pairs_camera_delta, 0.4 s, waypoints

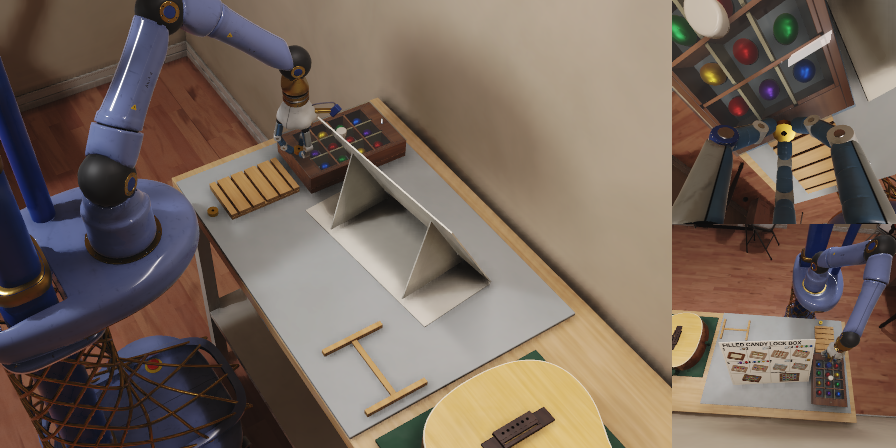R -91 -181 2016, 0 67 74, -47 65 -59, 19, tips 0 -18 146, 16 8 146, -14 9 146. Base. Camera 1441, 0 -68 -73

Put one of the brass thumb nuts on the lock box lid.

position x=-1 y=+0 z=+1 rotation rx=+0.0 ry=+6.3 rz=+6.9 grip=-14 thumb thumb_x=+1 thumb_y=+14 thumb_z=-6 index index_x=-15 index_y=-7 index_z=-8 middle middle_x=+13 middle_y=-13 middle_z=-9 | base forward=+0 left=-1 turn_left=+0.0
